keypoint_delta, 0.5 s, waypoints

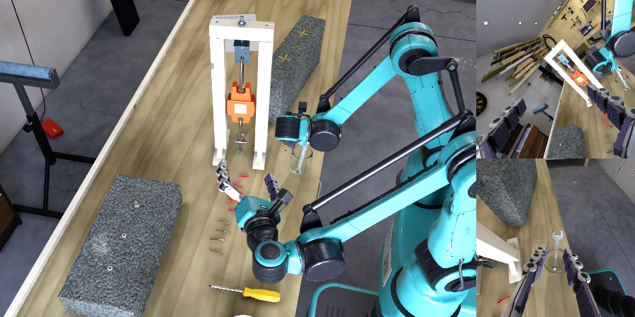R 212 1145 1103, 29 74 60, 83 12 -55, 34. L 18 863 725, -17 7 98, 84 52 11, 116. Camera 1328, 0 75 66, 100 0 0

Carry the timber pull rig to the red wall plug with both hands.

R504467482468481520451523503 L467506557487530487567463521
